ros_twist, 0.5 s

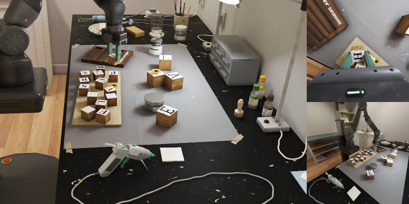R 462 127 93, 0 0 -100, 67 -74 0, 37. Base. Camera 370 -1443 764, 15 86 -49, 99 -15 5

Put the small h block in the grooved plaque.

twist: {linear: {x: 0.032, y: 0.187, z: 0.040}, angular: {x: 0.01, y: 0.00, z: 0.37}}
gripper: {position: 0.027}
cmd_vel: {linear: {x: 0.000, y: 0.000}, angular: {z: 0.000}}
